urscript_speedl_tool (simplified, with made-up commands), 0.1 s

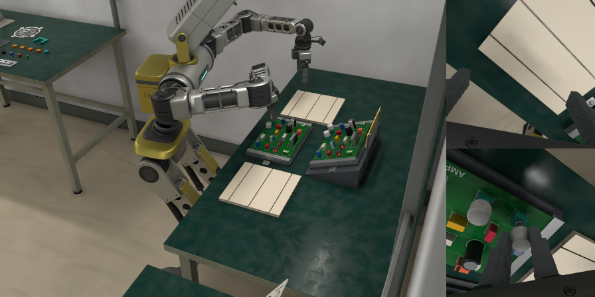R 144 1084 1716, 24 97 8, -32 0 95, 21. L 285 1020 1932, 0 100 0, 6 0 -100, 110. Base. Camera 1936, -3 59 81, 100 5 0

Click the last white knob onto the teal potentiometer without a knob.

right: speedl(in_tool([0.006, 0.000, 0.021, 0.00, 0.00, 0.00]), a=5)
right: rq_move(254)
left: speedl(in_tool([0.000, 0.000, 0.000, 0.00, 0.00, 0.00]), a=5)
left: rq_move(0)
set_base([0.000, 0.000, 0.00])
